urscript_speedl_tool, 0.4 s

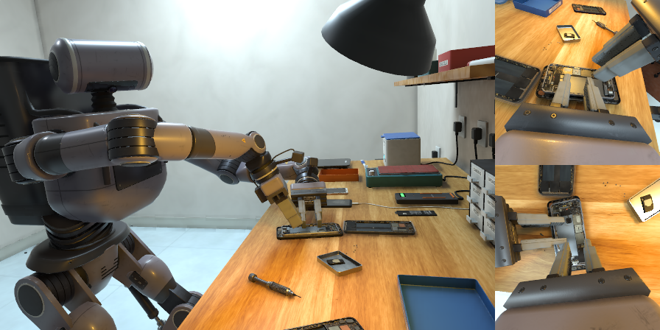R 90 294 821, 45 89 -3, -6 -1 -100, 26. L 134 314 852, -11 47 -88, -99 1 12, 28. Camera 339, -2 18 98, 100 9 0

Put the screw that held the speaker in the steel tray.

speedl(in_tool([-0.004, 0.000, 0.010, 0.00, -0.01, 0.00]), a=5) # right
rq_move(241) # right
speedl(in_tool([0.000, 0.000, 0.000, 0.00, 0.00, 0.00]), a=5) # left
rq_move(179) # left
